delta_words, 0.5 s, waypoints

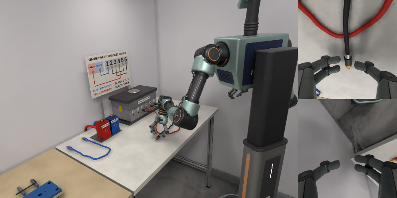R 626 546 1451, -10 93 36, -94 3 -35, 30, tips 0 -24 129, 12 23 130, -12 23 131. L 17 668 1148, -25 95 -17, 81 11 -58, 29, tips 0 23 130, 12 -22 130, -12 -23 131. Base. Camera 689, -2 34 94, 100 6 0

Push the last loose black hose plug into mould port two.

R away 1 tipaway 0 open 1t500500500i500500500m500500500 L down 16 tipaway 0 close 7t500498499i500502500m500503499 B500500500
